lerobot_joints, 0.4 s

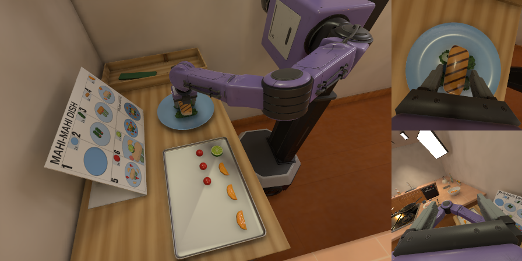R joints 166 38 56 118 56 -20 107, 372 78 554, 22 97 -7, 97 -23 -10, 94. L joints 95 41 72 96 89 64 -51, 531 84 61, 5 -41 -91, -99 -14 0, 64. Torso joints 729. Camera 508 701 593, -1 -64 -77, -99 10 -7
{"right_j1.pos": 166.0, "right_j2.pos": 38.5, "right_j3.pos": 56.1, "right_j4.pos": 118.1, "right_j5.pos": 55.6, "right_j6.pos": -19.9, "right_j7.pos": 106.9, "right_grip.pos": 100, "left_j1.pos": 95.0, "left_j2.pos": 41.0, "left_j3.pos": 72.2, "left_j4.pos": 96.3, "left_j5.pos": 88.6, "left_j6.pos": 63.6, "left_j7.pos": -50.7, "left_grip.pos": 69, "t1.pos": 729.4}

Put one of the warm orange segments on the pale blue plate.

{"right_j1.pos": 165.9, "right_j2.pos": 38.6, "right_j3.pos": 56.1, "right_j4.pos": 118.2, "right_j5.pos": 55.6, "right_j6.pos": -19.8, "right_j7.pos": 106.7, "right_grip.pos": 100, "left_j1.pos": 102.2, "left_j2.pos": 61.8, "left_j3.pos": 68.5, "left_j4.pos": 116.1, "left_j5.pos": 74.8, "left_j6.pos": 63.1, "left_j7.pos": -20.4, "left_grip.pos": 69, "t1.pos": 730.0}
